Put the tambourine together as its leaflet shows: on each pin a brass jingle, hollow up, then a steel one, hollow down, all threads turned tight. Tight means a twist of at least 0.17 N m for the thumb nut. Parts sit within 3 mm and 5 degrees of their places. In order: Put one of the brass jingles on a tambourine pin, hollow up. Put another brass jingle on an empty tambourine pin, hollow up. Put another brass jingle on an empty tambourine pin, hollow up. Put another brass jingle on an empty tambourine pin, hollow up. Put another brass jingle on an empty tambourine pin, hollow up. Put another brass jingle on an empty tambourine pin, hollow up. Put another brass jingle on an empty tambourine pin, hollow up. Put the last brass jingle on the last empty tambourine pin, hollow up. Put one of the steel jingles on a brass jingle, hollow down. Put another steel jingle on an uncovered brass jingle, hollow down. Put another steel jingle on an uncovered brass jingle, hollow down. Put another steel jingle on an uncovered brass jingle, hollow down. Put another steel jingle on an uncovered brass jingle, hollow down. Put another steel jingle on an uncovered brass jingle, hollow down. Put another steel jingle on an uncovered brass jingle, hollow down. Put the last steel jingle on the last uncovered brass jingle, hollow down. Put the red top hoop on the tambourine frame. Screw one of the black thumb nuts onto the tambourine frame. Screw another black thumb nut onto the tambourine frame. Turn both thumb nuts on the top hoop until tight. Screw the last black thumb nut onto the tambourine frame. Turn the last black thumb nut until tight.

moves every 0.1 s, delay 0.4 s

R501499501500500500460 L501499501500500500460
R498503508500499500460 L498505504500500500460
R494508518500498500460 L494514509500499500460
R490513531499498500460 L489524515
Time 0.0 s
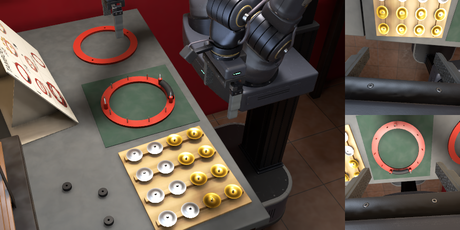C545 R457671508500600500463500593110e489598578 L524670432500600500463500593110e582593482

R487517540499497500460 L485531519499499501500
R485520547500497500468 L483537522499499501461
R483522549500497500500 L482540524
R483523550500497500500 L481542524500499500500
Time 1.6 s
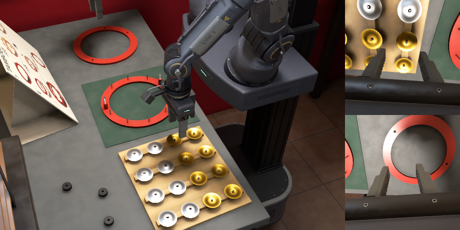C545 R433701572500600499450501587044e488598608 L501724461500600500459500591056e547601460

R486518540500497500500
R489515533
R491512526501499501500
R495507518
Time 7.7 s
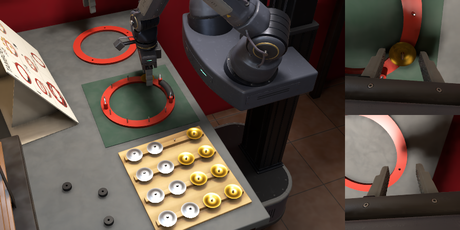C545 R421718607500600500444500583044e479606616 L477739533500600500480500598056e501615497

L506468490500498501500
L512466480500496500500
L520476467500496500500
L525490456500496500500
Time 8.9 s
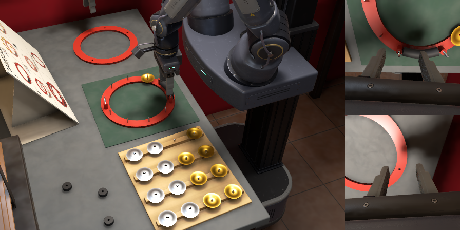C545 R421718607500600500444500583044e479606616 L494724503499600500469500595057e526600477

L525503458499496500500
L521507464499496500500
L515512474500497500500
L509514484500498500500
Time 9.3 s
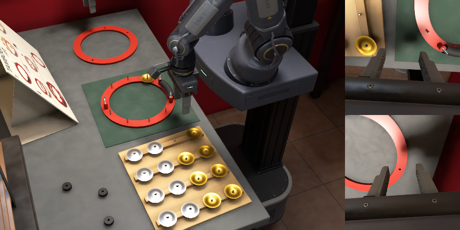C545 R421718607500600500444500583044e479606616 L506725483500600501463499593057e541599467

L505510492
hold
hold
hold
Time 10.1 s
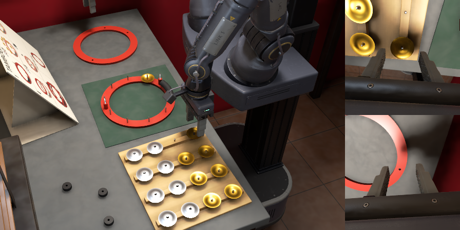C545 R421718607500600500444500583044e479606616 L514730468500600500458500591057e546600461

L501507500
L501502500
hold
L501500500500500500483
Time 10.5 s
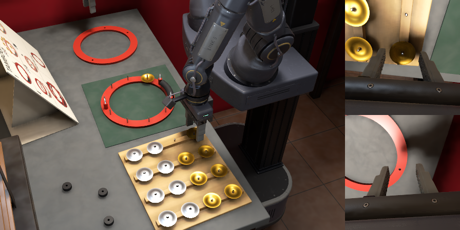C545 R421718607500600500444500583044e479606616 L514736468500600500458500591057e539602461

hold
hold
hold
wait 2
L501497500
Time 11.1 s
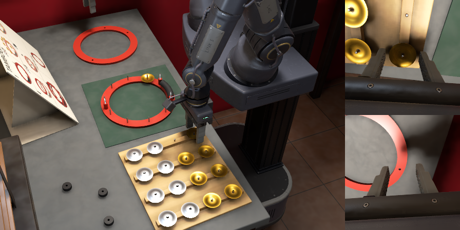C545 R421718607500600500444500583044e479606616 L514737468500600499458500591057e536604461

L501487501
L499475503
L491469512
L480470523
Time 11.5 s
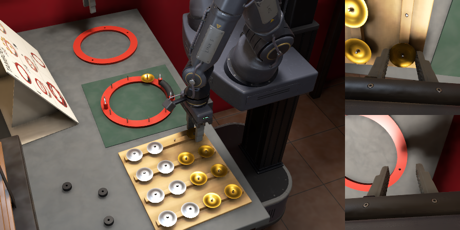C545 R421718607500600500444500583044e479606616 L514737468500600499458500591043e536603461

L470480535
L465492542
L463499544e462508510
L462500545
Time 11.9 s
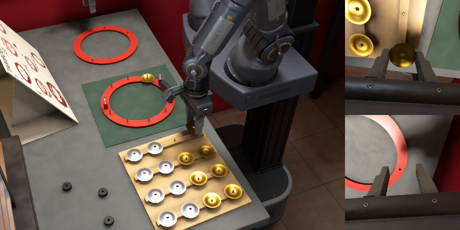C545 R421718607500600500444500583044e479606616 L512729470500600499458500591044e545599463

L463501545
L463501545
L462501544
L462500544
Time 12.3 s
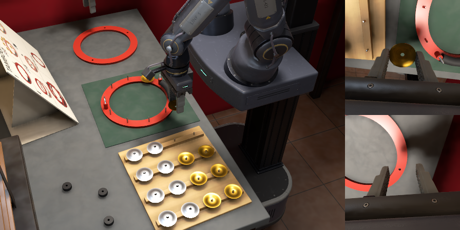C545 R421718607500600500444500583044e479606616 L498724486500600499458501591044e537599468

L463500543
L464500543
L467500539
L471500535
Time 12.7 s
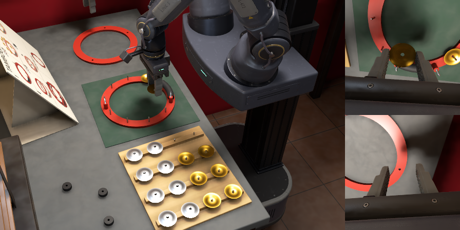C545 R421718607500600500444500583044e479606616 L482724504500600499458501591044e521604476

L477500527
L483500520e486511510
L491499511
hold
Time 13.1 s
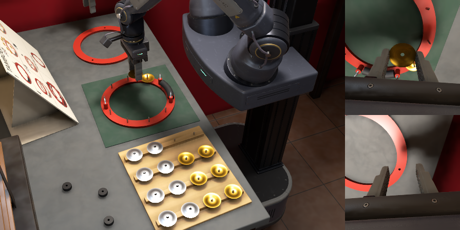C545 R421718607500600500444500583044e479606616 L467724522501600499458501591044e509610487

hold
hold
hold
L501500499
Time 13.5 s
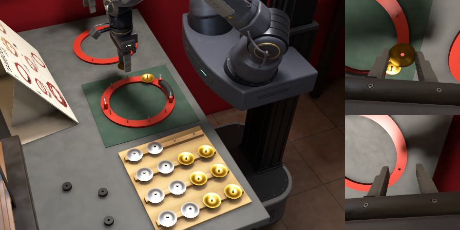C545 R421718607500600500444500583044e479606616 L459724531500600499458501591044e503614492

L501500498
hold
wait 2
L504509501
L507519502
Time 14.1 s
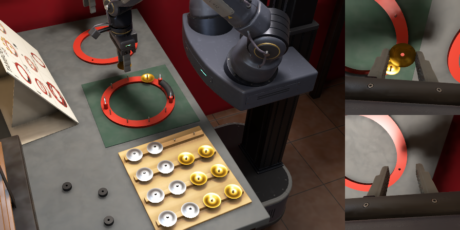C545 R421718607500600500444500583044e479606616 L459725531500600499458501591044e503614492

L506526502
L504526501
L503523500
L502516500501500501513
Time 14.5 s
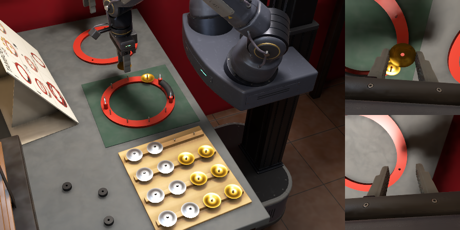C545 R421718607500600500444500583044e479606616 L459725531500600499458500591044e502614493

L501509500
L501503499500500500500
hold
L501497500
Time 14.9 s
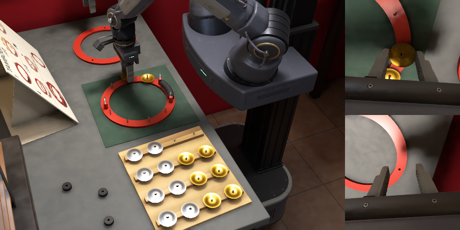C545 R421718607500600500444500583044e479606616 L461737532500600499458501591044e498619496

L501487500
L502475498
L506466490
L512465480
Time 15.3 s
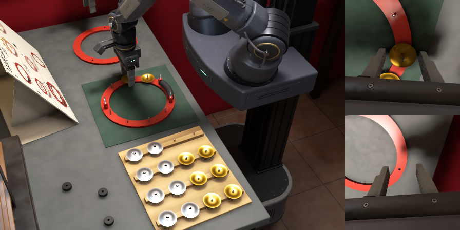C545 R421718607500600500444500583044e479606616 L461739532500600500458500591057e497620496

L519476466
L524489455e525485467
L527498450
L528500449
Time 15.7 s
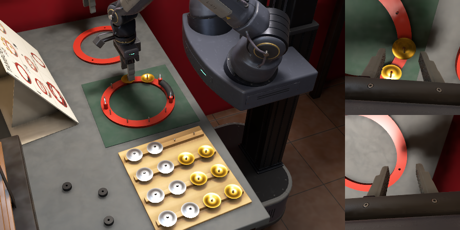C545 R421718607500600500444500583044e479606616 L461731530500600500458500591057e502615494

L528500449
L528499450
L527499451
L527500450
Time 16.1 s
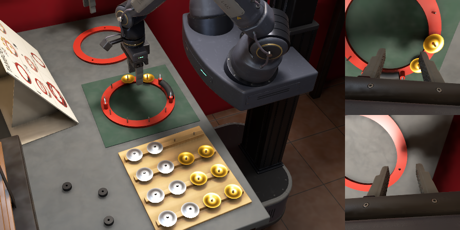C545 R421718607500600500444500583044e479606616 L470724514500600500458500591057e513608481

L527500451
L528500450
L528499450
L528499449
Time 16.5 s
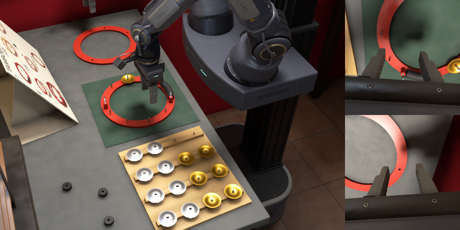C545 R421718607500600500444500583044e479606616 L482724493500600500458500591057e525604470

L528500450
L526501452
L524504457
L520507463
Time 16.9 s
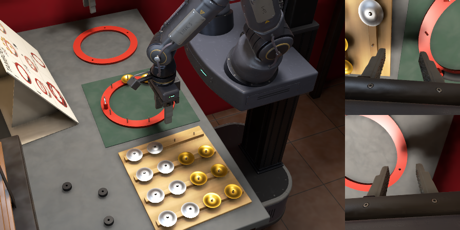C545 R421718607500600500444500583044e479606616 L493724472500600500458500591057e538602462

L514511474
L510514483e499509487
L505510493e498507491
L502504497
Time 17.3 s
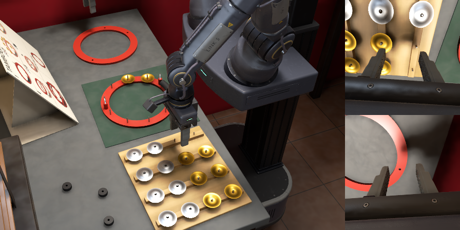C545 R421718607500600500444500583044e479606616 L503725452500600500458500591057e548602457

hold
hold
hold
hold
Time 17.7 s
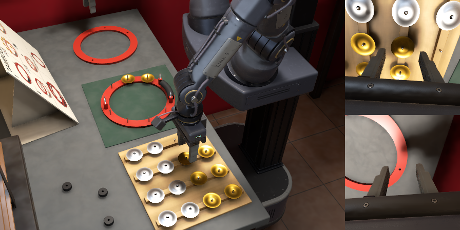C545 R421718607500600500444500583044e479606616 L508730444500600500458500591057e549605453

L501499501
L501499502
hold
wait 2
L500508500
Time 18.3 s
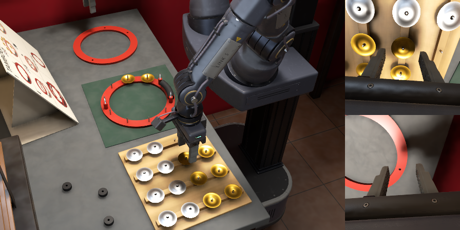C545 R421718607500600500444500583044e479606616 L508730444500600500458500591057e548605453

L500515500
L500518500
L500514500
L501507500
hold
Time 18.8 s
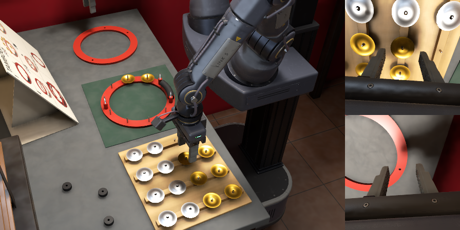C545 R421718607500600500444500583044e479606616 L508731445500600500458500591057e548605452

hold
L501499500500500500483
hold
hold
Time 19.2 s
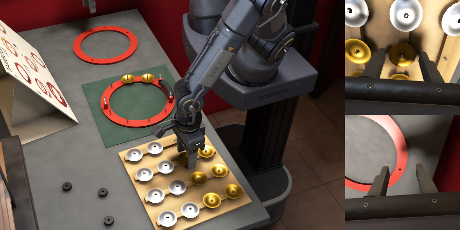C545 R421718607500600500444500583044e479606616 L507737444500600500458500591057e543609450

hold
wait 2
L500498500
L500488500
L499477502
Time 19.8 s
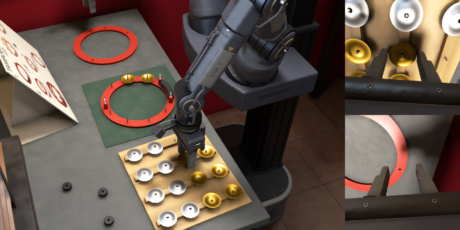C545 R421718607500600500444500583044e479606616 L507737444500600500458500591043e543609450

L494470510500499501500
L486469520
L476478531500498500500
L470490539
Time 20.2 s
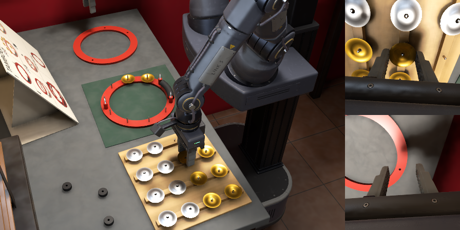C545 R421718607500600500444500583044e479606616 L507734444500600500458500591044e544608450

L468498542500498500500
L467500542
L468501542501498500500
L467501543
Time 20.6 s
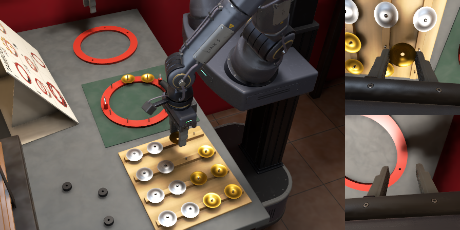C545 R421718607500600500444500583044e479606616 L501724452499600500457500590044e548602457

L468500542500498500500
L467500542
L468500542500499501500
L467500543501498501500e469511517
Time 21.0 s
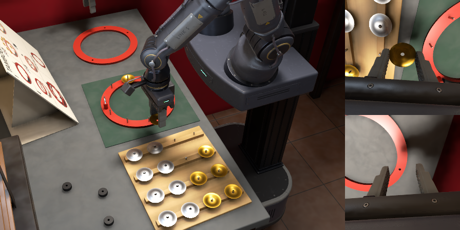C545 R421718607500600500444500583044e479606616 L486724471500600500454500589044e535604461

L468500542e471512518
L467500542500498501500e470513521
L468500541e472513524
L469500540500499500500
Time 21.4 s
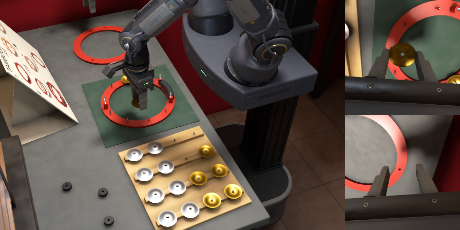C545 R421718607500600500444500583044e479606616 L473724487500600499453501588044e522607469

L472500537501498500500
L475500532
L481499525500498501500
L486499518
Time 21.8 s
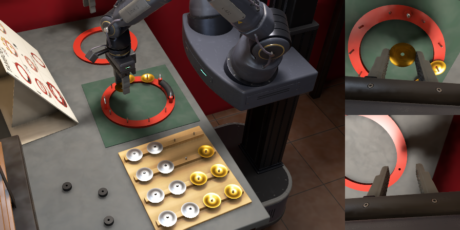C545 R421718607500600500444500583044e479606616 L458724506500600499450500587044e510612477

L493499510
L498500503
hold
hold
